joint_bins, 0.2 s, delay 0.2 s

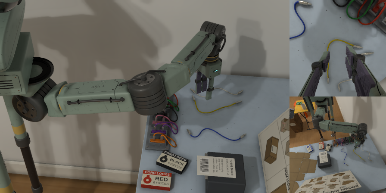R joints 26 105 -92 80 105 -91 31, 793 147 84, 0 0 -100, -38 92 0, 36. Torso joints 604. Base. Camera 459 -972 1015, 8 76 -64, 100 -10 0

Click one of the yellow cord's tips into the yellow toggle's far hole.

128 128 128 128 128 128 128 76 128 129 126 128
